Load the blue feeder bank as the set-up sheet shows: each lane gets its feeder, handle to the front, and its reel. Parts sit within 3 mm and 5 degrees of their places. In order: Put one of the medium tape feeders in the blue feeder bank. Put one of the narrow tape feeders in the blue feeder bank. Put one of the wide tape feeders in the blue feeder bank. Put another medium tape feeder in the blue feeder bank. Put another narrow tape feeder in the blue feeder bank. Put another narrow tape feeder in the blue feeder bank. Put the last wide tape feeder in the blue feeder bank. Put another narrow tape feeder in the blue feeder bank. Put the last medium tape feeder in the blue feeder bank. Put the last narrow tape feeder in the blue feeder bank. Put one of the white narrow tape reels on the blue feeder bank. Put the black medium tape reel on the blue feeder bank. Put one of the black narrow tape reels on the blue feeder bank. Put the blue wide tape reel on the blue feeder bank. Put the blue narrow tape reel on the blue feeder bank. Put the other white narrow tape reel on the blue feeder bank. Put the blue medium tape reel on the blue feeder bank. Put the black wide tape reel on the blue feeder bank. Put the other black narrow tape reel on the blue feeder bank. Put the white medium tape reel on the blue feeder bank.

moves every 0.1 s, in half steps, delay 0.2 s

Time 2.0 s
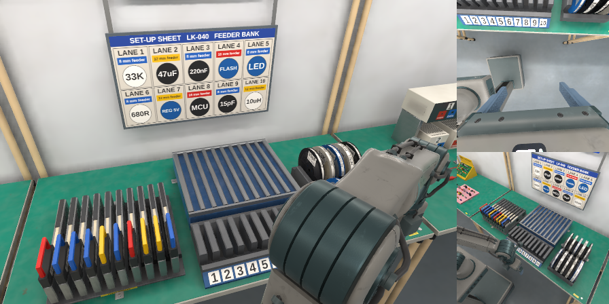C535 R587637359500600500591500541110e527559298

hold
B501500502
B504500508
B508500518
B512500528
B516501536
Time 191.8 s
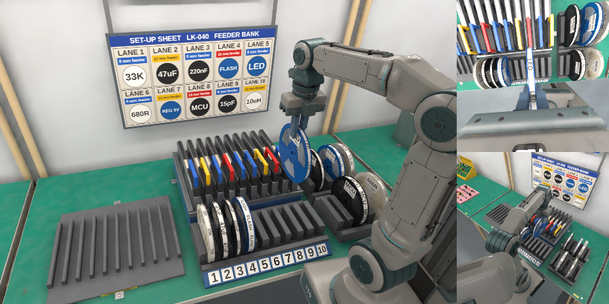C535 R549620436501600500596499528012e592557360

R440580464
R442582464
R446580464
R456566472
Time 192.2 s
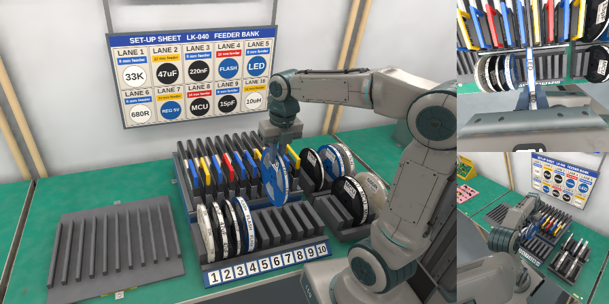C535 R536638428501600500596499528012e589557363

R466548478
R483526487
hold
R500498500
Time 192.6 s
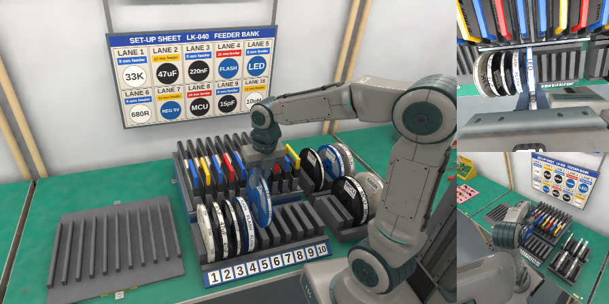C535 R527651423501600500596499528012e586557368

hold
hold
hold
hold
hold
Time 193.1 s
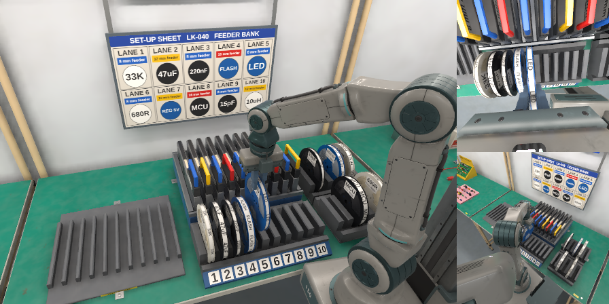C535 R527651422500600500596500528012e586557368

hold
R500516500498498501500
R500534500499498503500
R500548500
R502554499
R502564499
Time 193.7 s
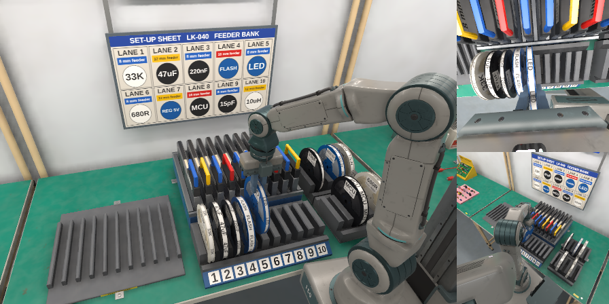C535 R527658423499600500596501529012e584558370

R499570498e481508541
R499560498
R500544500
R500522500
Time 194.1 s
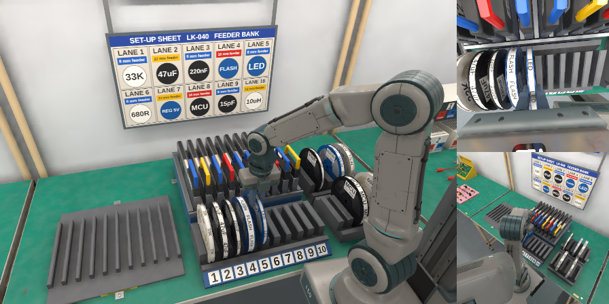C535 R527672423500600500596501529012e580559378

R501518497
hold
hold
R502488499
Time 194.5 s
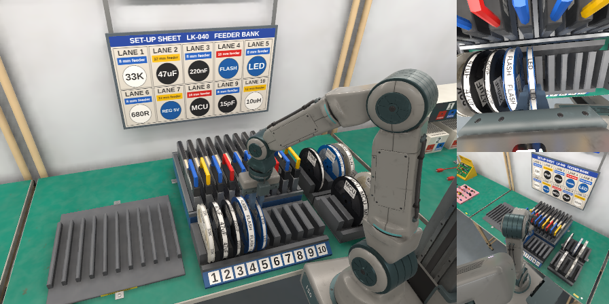C535 R527672423499600500596501529012e580559378

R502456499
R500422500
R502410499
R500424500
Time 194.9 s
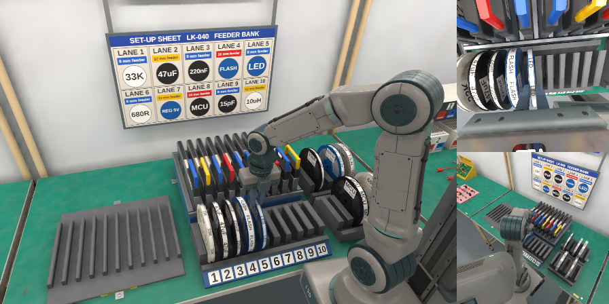C535 R527664422499600500596501529000e583558373

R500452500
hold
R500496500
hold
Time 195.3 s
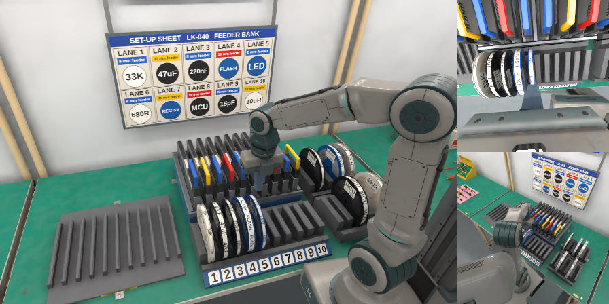C535 R527653422499600500596501529000e586557368

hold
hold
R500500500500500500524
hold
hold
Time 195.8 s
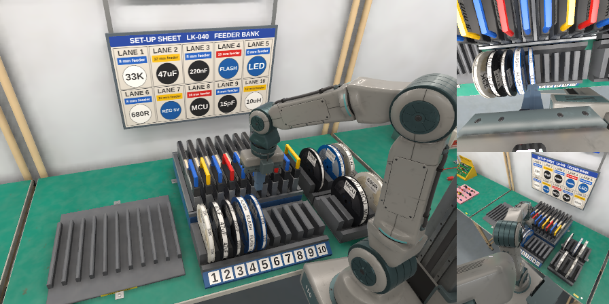C535 R527653422499600500596501529003e586557368

hold
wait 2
R531504516
R565506534
R589506546
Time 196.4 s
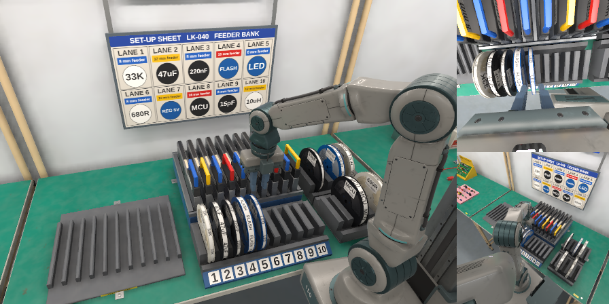C535 R528653423499600500596501529024e586557367

R594508549
R598508547
R601508544
R602508541
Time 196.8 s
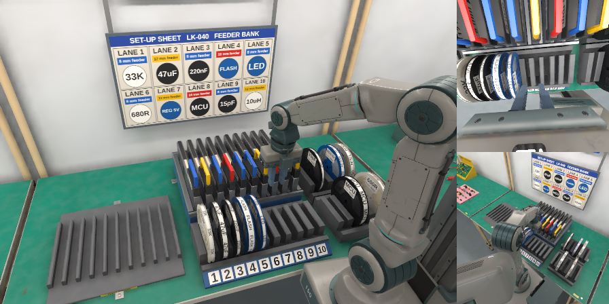C535 R546654432499600499596501529024e589557366

R602508540501500497500
R603508537
R604508534
R605508532
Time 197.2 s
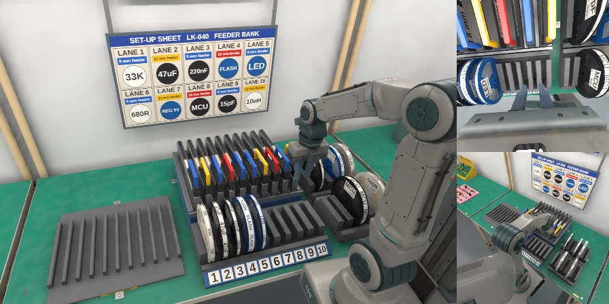C535 R568656441499600500596501529024e591557367

R605506532
R606506527
R605508526
R606508523
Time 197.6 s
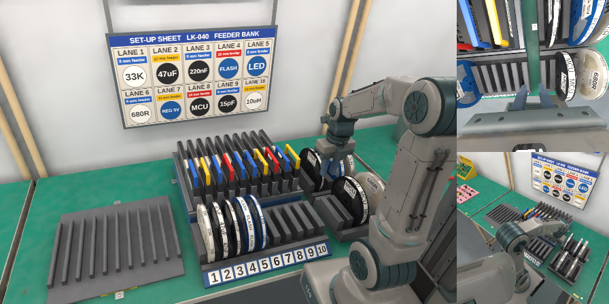C535 R591658447499600500596501529024e593557371

R608508522
R607508518501502497500
R602506516
R585506512e520508531
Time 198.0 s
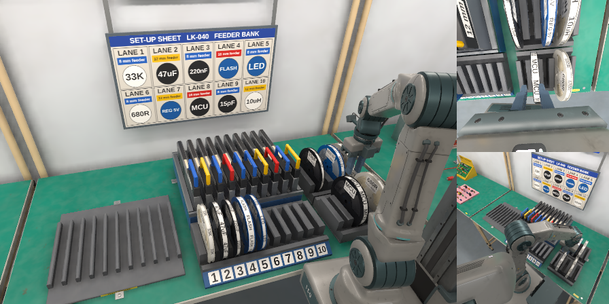C535 R614659452499600500596501529024e595558379

R565504508
R537502503
hold
hold
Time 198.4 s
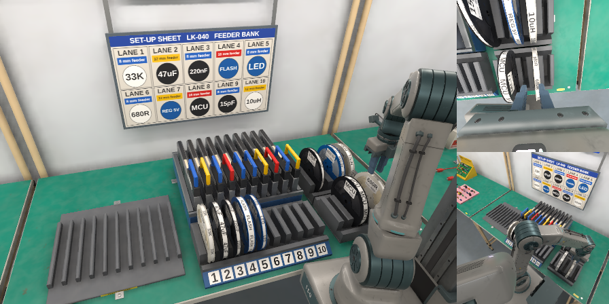C535 R631660454500600500596500529024e598560384

hold
hold
hold
hold
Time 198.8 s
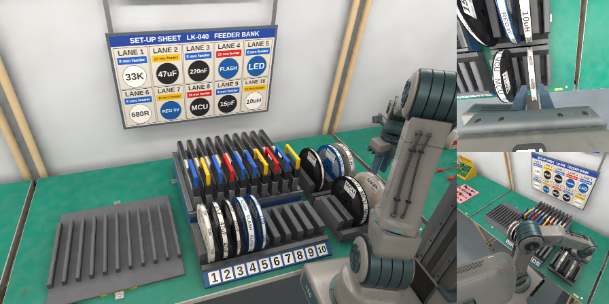C535 R631660454500600500596500529024e598560384

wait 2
R500522500
R500544500
R500556500
R500556500
R499540498
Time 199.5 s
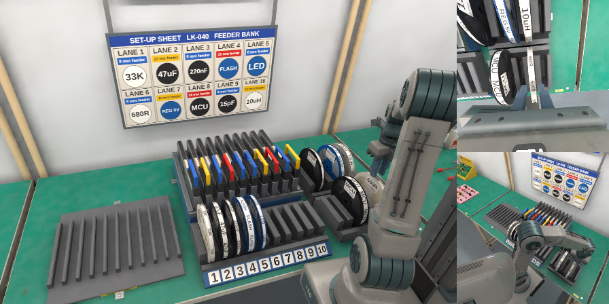C535 R631665454500600500596500529024e598560386

R499522498
R500508500
R500504500
hold
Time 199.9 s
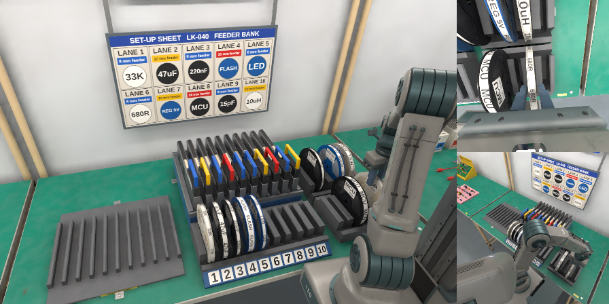C535 R631674454500600500596500529024e599562392

R499500498500500500476
hold
hold
hold
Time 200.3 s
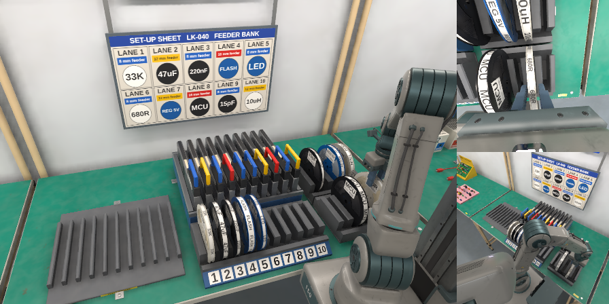C535 R631674454500600500596500529012e599562392

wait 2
R501462502
R501424502
R500398500
R500390500
